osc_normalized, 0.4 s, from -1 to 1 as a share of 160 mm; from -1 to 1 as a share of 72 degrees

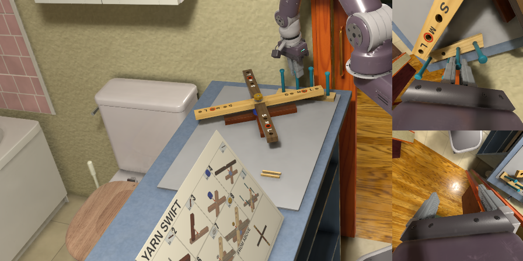R 318 -146 311, 0 0 -100, 0 100 0, 94. L 477 216 107, 4 -11 -99, 94 33 0, 15. Base. Camera -1062 898 1078, 81 -15 -57, -29 -94 -16

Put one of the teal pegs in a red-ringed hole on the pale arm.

[0.000, 0.000, 0.000, 0.000, 0.000, 0.000, -1.00, 0.001, 0.005, 0.188, 0.000, 0.000, 0.000, 1.00, 0.000, 0.000, 0.000]
